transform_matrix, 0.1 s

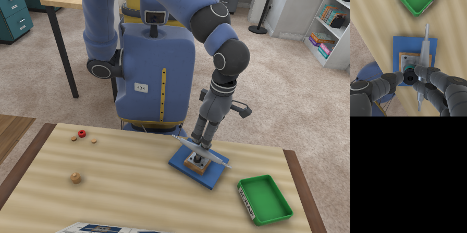R 569 196 137, -1 -1 -100, 83 -56 0, 17, tips 0 -20 176, 15 20 178, -15 19 178. Camera 1000 58 625, -72 6 -69, 0 100 8
matrix: 0.559 0.829 -0.012 0.569 0.829 -0.559 -0.009 0.196 -0.014 -0.005 -1.000 0.137; gripper: 0.017; thumb: 0.000 -0.020 0.176; index: 0.015 0.020 0.178; middle: -0.015 0.019 0.178

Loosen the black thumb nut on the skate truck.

matrix: 0.122 0.992 -0.014 0.569 0.993 -0.122 -0.008 0.195 -0.009 -0.013 -1.000 0.138; gripper: 0.002; thumb: 0.000 -0.010 0.172; index: 0.015 0.011 0.175; middle: -0.015 0.010 0.175
